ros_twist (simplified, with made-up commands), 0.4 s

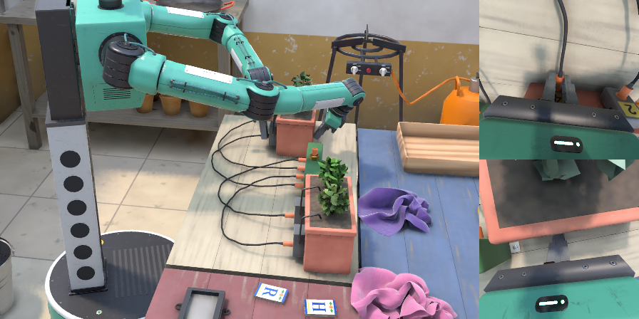R 709 -149 62, -38 32 -87, 37 91 17, 0. L 541 -79 46, 12 -5 -99, 36 93 0, 13. Base. Camera 49 -1987 1066, 18 85 -50, 98 -20 1

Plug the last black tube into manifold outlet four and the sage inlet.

right_twist: {linear: {x: -0.005, y: 0.003, z: 0.003}, angular: {x: 0.01, y: 0.00, z: 0.01}}
right_gripper: {position: 0.000}
left_twist: {linear: {x: 0.009, y: -0.004, z: 0.000}, angular: {x: 0.00, y: -0.01, z: 0.00}}
left_gripper: {position: 0.000}
cmd_vel: {linear: {x: 0.000, y: 0.000}, angular: {z: 0.000}}
